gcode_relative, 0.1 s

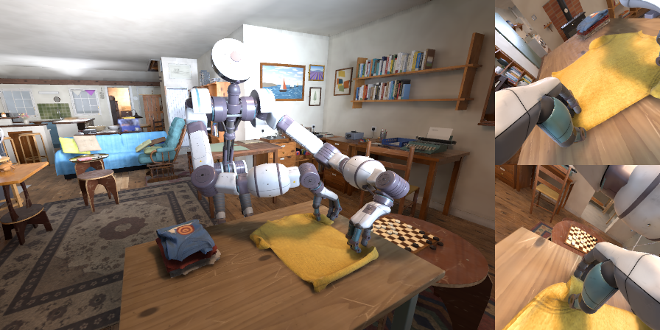R 611 289 793, 0 0 -100, 1 100 0, 42, tips 21 27 153, 30 89 155, 6 89 155. L 825 287 788, -1 1 -100, -19 98 1, 35, tips 21 -30 153, 30 -85 154, 6 -85 154. Base. Camera 1388 -336 1308, -92 30 -27, 31 95 -2

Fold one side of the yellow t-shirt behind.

T1 G91 G1 X0.3 Y-0.3 Z-0.6 A0.0 B0.0 C0.0 S38.3
T1 M100 (thumb) 0.4 2.2 0.0
T1 M100 (index) 0.0 -1.9 0.0
T1 M100 (middle) 0.0 -1.4 0.1
T2 G91 G1 X0.3 Y-0.4 Z-0.5 A0.0 B0.0 C0.0 S32.9
T2 M100 (thumb) -0.1 -1.3 0.0
T2 M100 (index) 0.0 1.1 0.0
T2 M100 (middle) 0.0 1.0 -0.1
